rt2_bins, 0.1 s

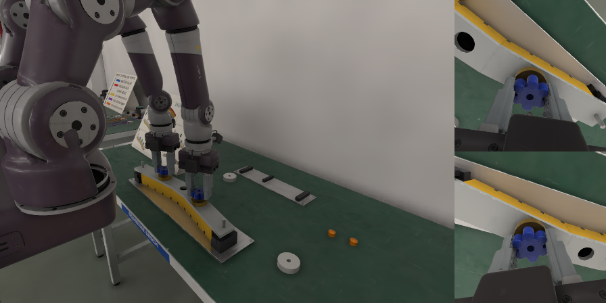R 363 -99 93, 0 0 -100, -47 88 0, 39. L 364 92 91, 0 0 -100, -48 88 0, 39. Base. Camera 9 -595 453, 63 69 -37, 74 -67 2

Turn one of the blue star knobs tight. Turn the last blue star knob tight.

0 128 128 128 128 128 129 104 128 128 128 128 128 128 104 128 128 128
